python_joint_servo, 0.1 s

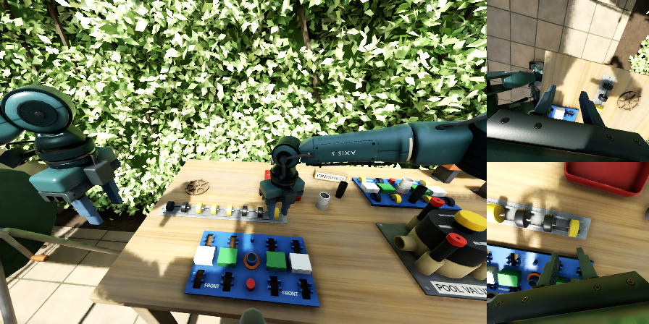R joints 107 25 -113 98 -76 73 46, 454 -83 73, 0 0 -100, 37 -93 0, 34. L joints 119 73 -100 122 107 -102 -42, 346 310 193, -1 0 -100, 100 -3 -1, 45. Torso joints 292. Base. Camera 119 4 462, 85 4 -53, 5 -100 0
right.servo_j([1.874, 0.432, -1.977, 1.713, -1.328, 1.271, 0.808])
right.gripper.move(0.034)
left.servo_j([2.083, 1.282, -1.739, 2.134, 1.875, -1.776, -0.734])
left.gripper.move(0.045)
torso.move(0.292)
base.move(0.000, 0.000, 0.000)

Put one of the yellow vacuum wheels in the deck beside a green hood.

right.servo_j([1.862, 0.417, -1.985, 1.649, -1.319, 1.269, 0.907])
